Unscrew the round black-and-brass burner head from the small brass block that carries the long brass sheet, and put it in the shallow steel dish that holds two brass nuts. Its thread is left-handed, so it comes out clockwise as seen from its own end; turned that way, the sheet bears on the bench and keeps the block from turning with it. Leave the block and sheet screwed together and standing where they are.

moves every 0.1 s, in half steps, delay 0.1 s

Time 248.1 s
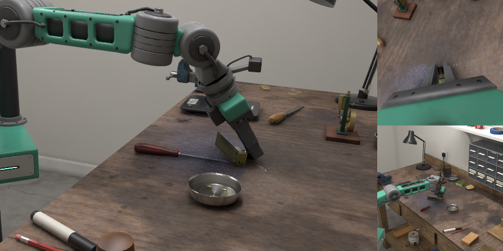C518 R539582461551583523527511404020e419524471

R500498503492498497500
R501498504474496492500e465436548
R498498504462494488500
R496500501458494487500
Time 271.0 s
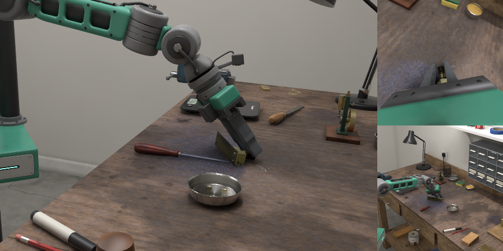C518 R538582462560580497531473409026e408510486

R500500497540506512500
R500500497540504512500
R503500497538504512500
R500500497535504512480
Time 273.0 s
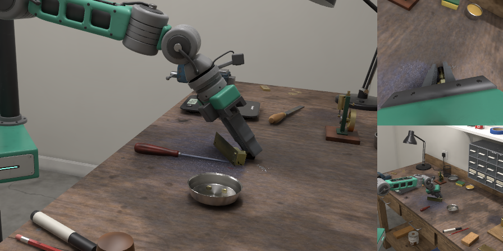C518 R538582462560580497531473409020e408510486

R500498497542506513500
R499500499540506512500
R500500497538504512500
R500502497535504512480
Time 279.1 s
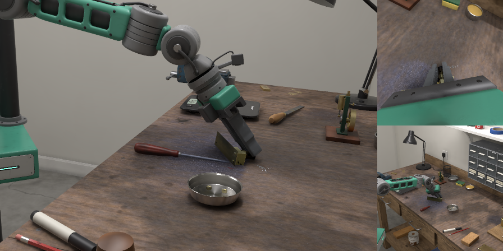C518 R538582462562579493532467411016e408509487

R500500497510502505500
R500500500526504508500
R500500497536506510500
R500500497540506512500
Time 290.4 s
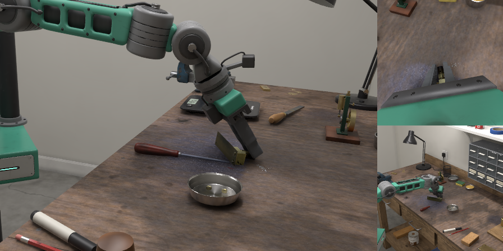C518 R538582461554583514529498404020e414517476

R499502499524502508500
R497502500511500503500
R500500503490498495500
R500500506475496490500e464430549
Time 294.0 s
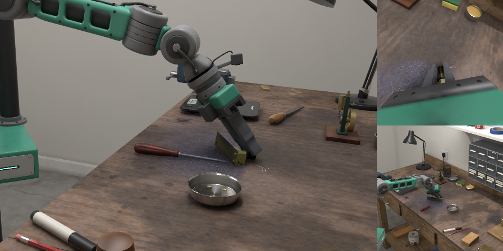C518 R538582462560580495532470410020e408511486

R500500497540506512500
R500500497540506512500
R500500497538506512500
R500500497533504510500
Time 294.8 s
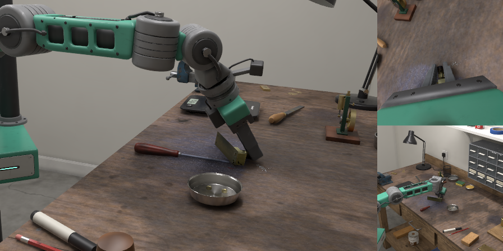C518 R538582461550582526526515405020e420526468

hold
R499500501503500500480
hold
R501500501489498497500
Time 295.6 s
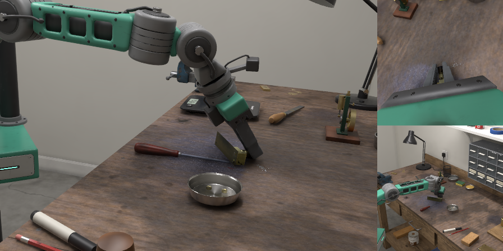C518 R539582462554583517529501404016e415518475

R499500501457496488500
R497500503460496488500
R497500500465496491510
R497500500476496495504
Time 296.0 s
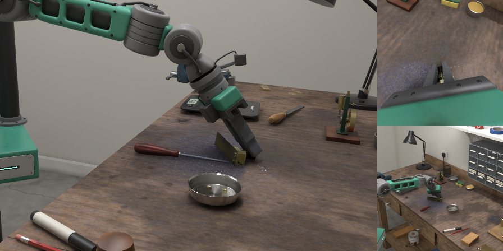C518 R538582462560580496532472409016e409510485

R497500500489498497500
R499498499510502502500
R500502500526506508500
R502500496538506512500
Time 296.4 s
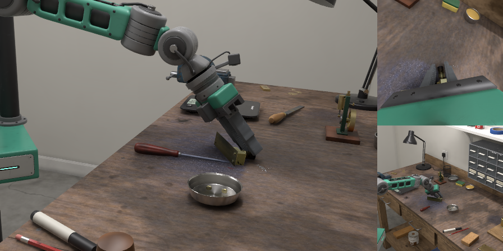C518 R538582462563577490532462413026e407509488

R500500497540506512500
R500498497542506513500
R501500499540504512500
R503500497538504512500
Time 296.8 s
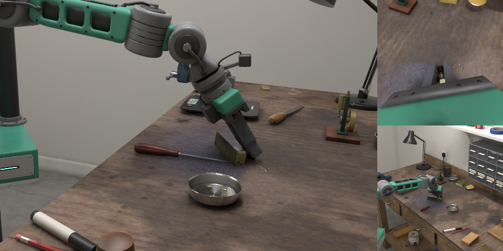C518 R538582461555583510529491405020e413514479

R499500496535504512480
R497502497524502508500
R497502500
R498500504492498497500
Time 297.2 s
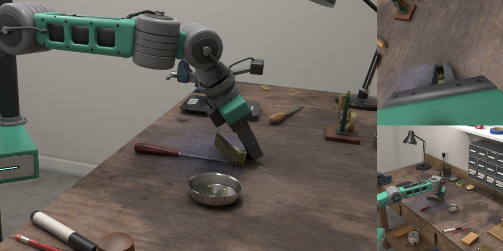C518 R539582461550583526526515405020e420526468

R501498504475496490500
R498498504464494487500
R499500501458494487500
R497500500457496488500
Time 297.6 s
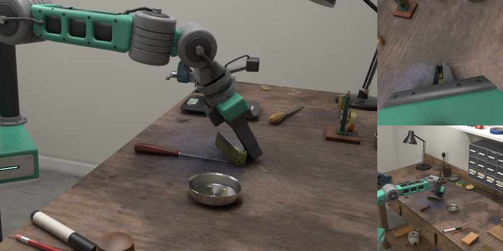C518 R539582461554583518529502404016e415519475

R496500501457496488500
R497500500460496488500
R497500500465496491510
R499500501476496495504
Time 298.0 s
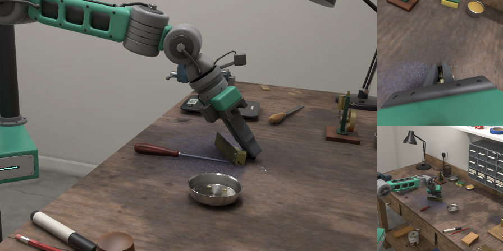C518 R538582462560580497532472409016e408512485

hold
R499500499510502502500
R500502500526506508500
R502500496538506512500
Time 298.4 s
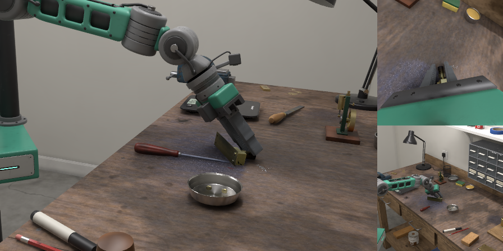C518 R538582462562578491532465412026e407511488

R502498496539506513500
R499500496540506512500
R501500499540506512500
R501500499539504510500
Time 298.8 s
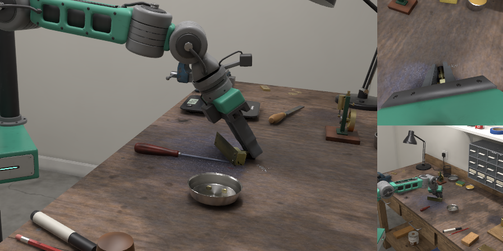C518 R538582461555583509529491405020e413516479

R500500497533504510480
R497500497524502508500
R497500500511500503500
R500500503493498495500
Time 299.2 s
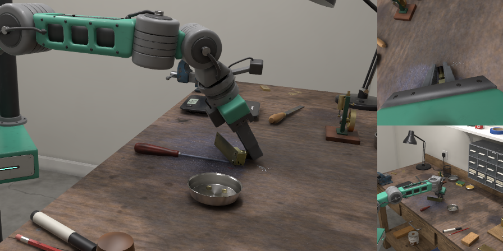C518 R539582461551583525526513404020e420526469

R500500506475496490500e464436546
R498500504462494488500
R499502501460494488500
R497502500458494487500
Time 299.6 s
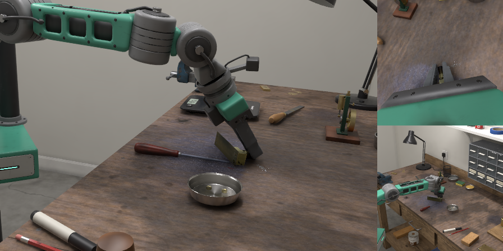C518 R539582462554583517529501404016e415518475

R497502500460494488500
R496502501461496490500
R497502500464496490510
R499502501475498493504
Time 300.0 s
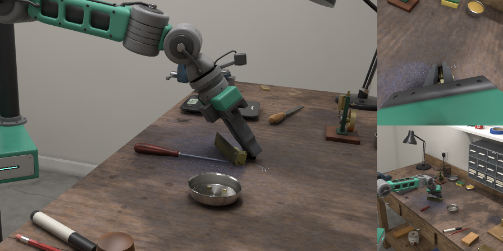C518 R538582462560580497532473409016e409511485

hold
R500502500510502505500
R500500497526504508500
R502500496538506512500
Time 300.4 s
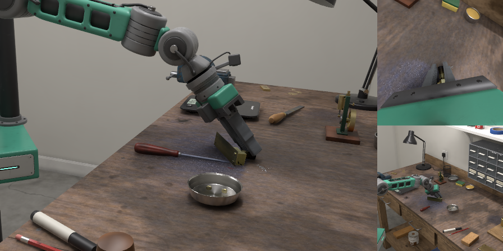C518 R538582462562578491532465412020e407510488

R500498497539506513500
R500498497540504512500
R500498497540504512500
R500500497539504510500
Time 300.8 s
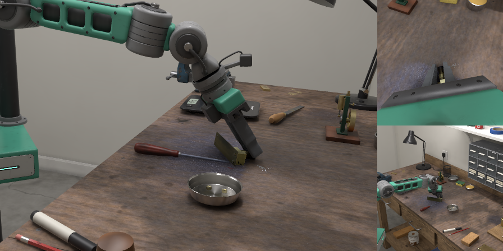C518 R538582461555583509530491405020e413515479

R500500497535504512480
R499502499524504508500
hold
R498498504493498495500e487468515
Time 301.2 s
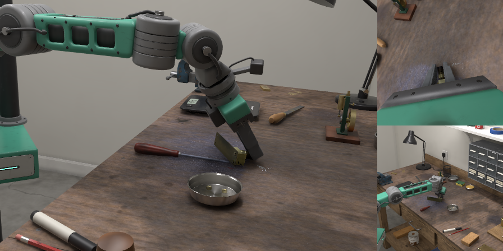C518 R539582461550583526526514405020e420526468

R501498504475494490500
R498498504462494488500
R497498503458494487500
R497500500458494487500
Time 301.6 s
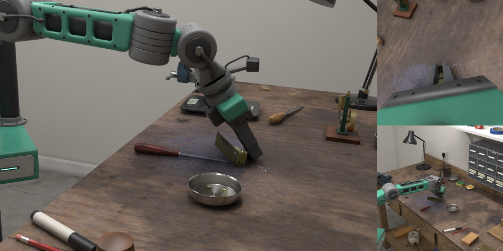C518 R539582461553583517529501404016e416518475

R499500501458496487500
R497500503461496490500
R497500503465496491510
R497500500475496493504
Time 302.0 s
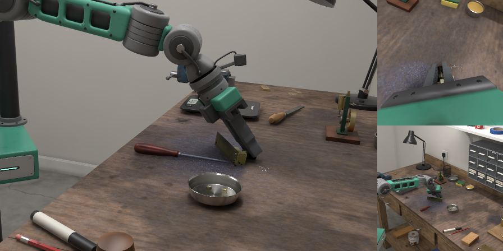C518 R538582462560580497532473409016e409510485

hold
R500498500510502505500
R500500500528506510500
R502500496538506512500
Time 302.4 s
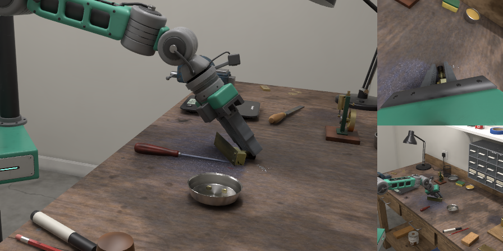C518 R538582462563577490532462413024e407508488

R500500497540506512500
R500498497540506512500
R500500497540506512500
R500498497538504512500
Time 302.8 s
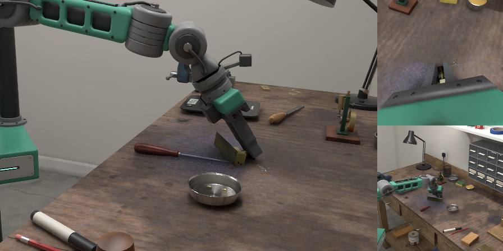C518 R538582461555583510529491405020e413514479

R500500497533504510500
R499502499522502507500
hold
hold
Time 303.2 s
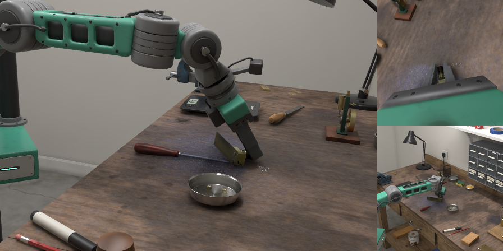C518 R538582461550583526526514404020e420525469

hold
hold
R500500500503500500480
hold
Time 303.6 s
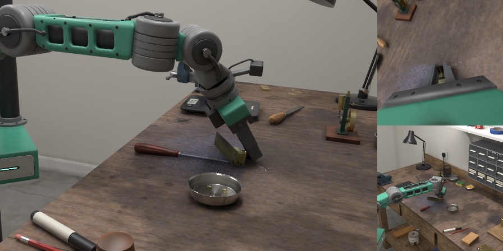C518 R538582461550582527526515405020e420526468

R500500500492498497500
R500498503478496493500
R498496504467496490500
R499498501461496490500
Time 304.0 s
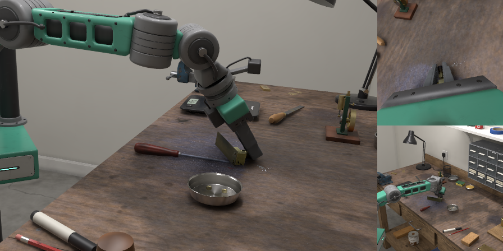C518 R538582461552583521528507404016e418523471

R497500500460496488500
R499500501460494488500
R499500501467496490500
R497500500475498493510
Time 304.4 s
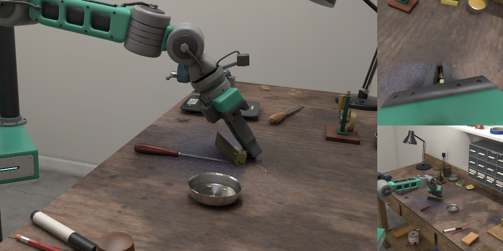C518 R538582462558581502532479407016e411513482

R497500500483498496504
hold
R500500500508502503500
R500500497522504507500
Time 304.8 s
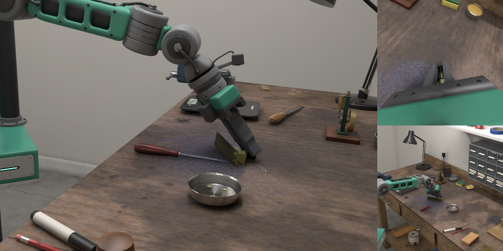C518 R538582462560580495532470410020e408510486

R500500497533506510500
R500500497538506512500
R500498497540506512500
R500500497540504512500
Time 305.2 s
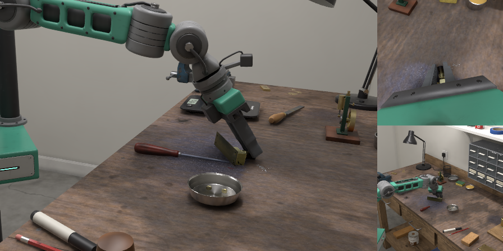C518 R538582461555583511529493405020e412515480

R499500499533504510500
R497504497524502508480
R497502500514500504500
R499502499507500502500
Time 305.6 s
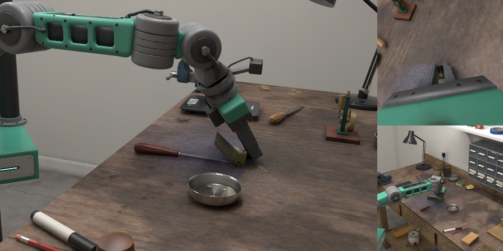C518 R538582461550583526526514405020e419525470

R500500503494498497500
R501498504481496493500
R498498504467496490500
R500498503461496487500
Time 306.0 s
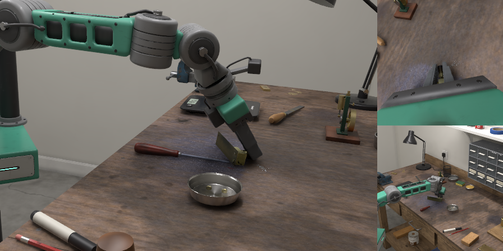C518 R538582461552583522528507404016e418523471

R499500501458494487500
R499500501460494488500
R497500500465496491500
R497500500475498493510
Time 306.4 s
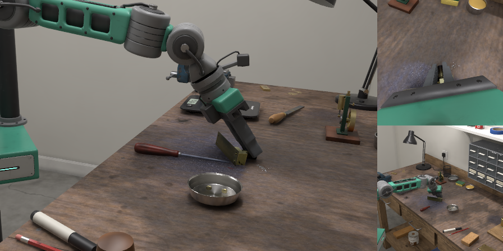C518 R538582462559581502532479407016e410514482

R499500499485500495504
R500498500493500498500
R500500500508502503500
R500498500522504507500
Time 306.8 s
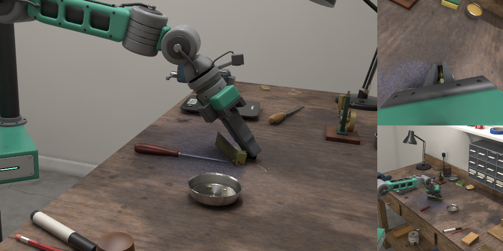C518 R538582462560580495532470410019e408512486

R499500496532504511500
R500498497538504512500
R500500497540506512500
R500502497540506512500
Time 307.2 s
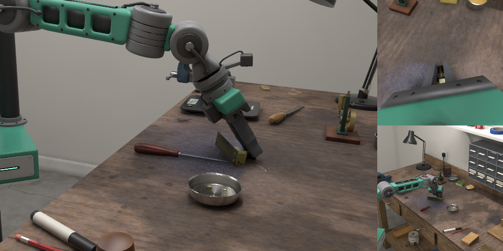C518 R538582461556583509530490405020e412516480

R499500499533504510500
R497504497524502508500
hold
R497500500506500500500
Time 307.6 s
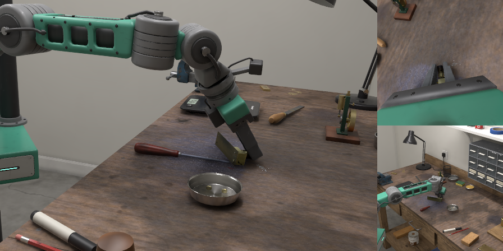C518 R538582461550583526526514404020e419526469

R499500501
hold
hold
hold
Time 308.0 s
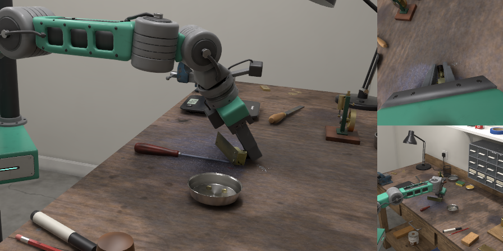C518 R538582461550582527526515405020e420527468

R500498500501500501480
hold
R503500500492498497500
R501498501479496492500
R498498504467496490500
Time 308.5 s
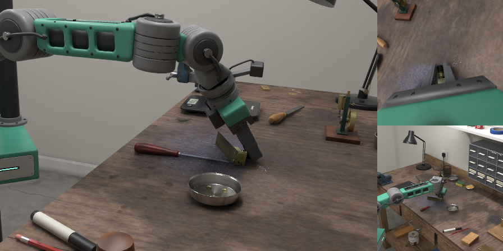C518 R538582461550582527527514405019e420527468

R499498501460496488500
R497500503457494488500
R499500501460494488500
R497500500467496490500
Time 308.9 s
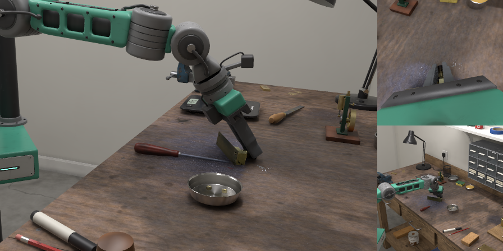C518 R538582462556582508531488406016e412517480

R497500500474498492510
R497500500482498495504
Re495514510
R501498499508502503500
